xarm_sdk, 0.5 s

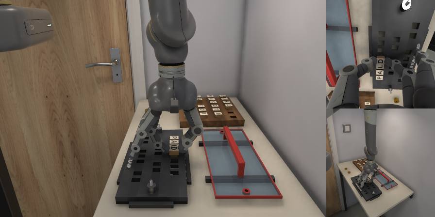R 446 -68 49, 0 -1 -100, -98 20 0, 18, tips 0 -22 175, 30 96 176, 0 19 178, -30 95 176. Camera 347 -590 354, 13 92 -36, 99 -16 -4
arm.set_servo_cartesian([446.3, -67.9, 48.8, -179.9, -0.3, -101.6])
arm.set_gripper_position(100)
arm.move_thumb(0.0, -21.8, 175.3)
arm.move_index(30.3, 95.9, 176.2)
arm.move_middle(0.0, 19.5, 177.8)
arm.move_ring(-30.3, 95.0, 176.4)

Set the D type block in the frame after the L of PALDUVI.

arm.set_servo_cartesian([447.2, -67.6, 45.0, -179.9, -0.3, -101.6])
arm.set_gripper_position(144)
arm.move_thumb(0.0, -26.0, 175.6)
arm.move_index(30.3, 95.3, 176.2)
arm.move_middle(0.0, 23.8, 178.1)
arm.move_ring(-30.3, 94.9, 176.5)
